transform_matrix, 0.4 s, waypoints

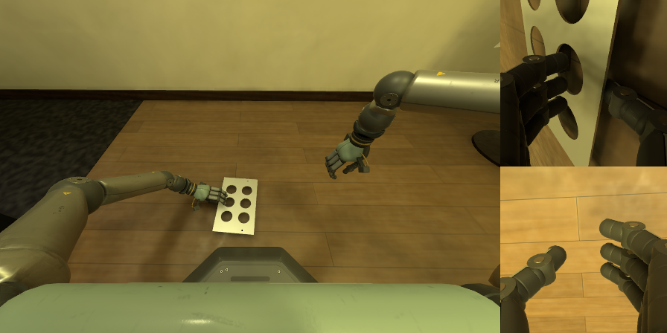R 498 -329 317, 0 -1 -100, -2 100 -1, 31, tips 0 -25 145, 23 23 147, 0 23 147, -23 23 147. L 519 145 35, -6 -80 -60, 5 59 -80, 28, tips 0 23 145, 23 -22 147, 0 -22 147, -23 -22 147. Base. Head 0 52. Camera 128 0 810, 62 0 -79, 0 -100 0
right matrix: -1.000 -0.018 0.000 0.498 -0.018 1.000 -0.013 -0.329 0.000 -0.013 -1.000 0.317; gripper: 0.031; thumb: 0.000 -0.025 0.145; index: 0.023 0.023 0.147; middle: 0.000 0.023 0.147; ring: -0.023 0.023 0.147
left matrix: -0.997 0.049 -0.063 0.519 0.080 0.594 -0.801 0.145 -0.002 -0.803 -0.595 0.035; gripper: 0.028; thumb: 0.000 0.023 0.145; index: 0.023 -0.022 0.147; middle: 0.000 -0.022 0.147; ring: -0.023 -0.022 0.147
base: 0.000 0.000 0.000
head: 0.001 0.900

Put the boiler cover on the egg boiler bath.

right matrix: -1.000 -0.016 0.004 0.498 -0.016 1.000 -0.017 -0.330 -0.004 -0.017 -1.000 0.318; index: 0.023 0.022 0.147; middle: 0.000 0.024 0.147
left matrix: -0.997 0.041 -0.069 0.518 0.080 0.565 -0.821 0.138 0.006 -0.824 -0.566 0.045; thumb: 0.000 0.024 0.145
head: -0.001 0.900
